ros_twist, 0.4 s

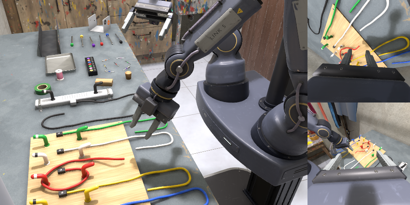R 353 -204 311, 62 66 -41, 74 -67 3, 110. L 436 6 120, 41 -11 -91, -54 77 -34, 42. Camera 624 584 639, -30 -76 -58, -93 36 0

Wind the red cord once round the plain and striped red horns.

right_twist: {linear: {x: -0.002, y: 0.001, z: 0.001}, angular: {x: 0.00, y: 0.00, z: 0.00}}
right_gripper: {position: 0.110}
left_twist: {linear: {x: -0.076, y: 0.020, z: 0.116}, angular: {x: -0.22, y: 0.05, z: 0.47}}
left_gripper: {position: 0.060}
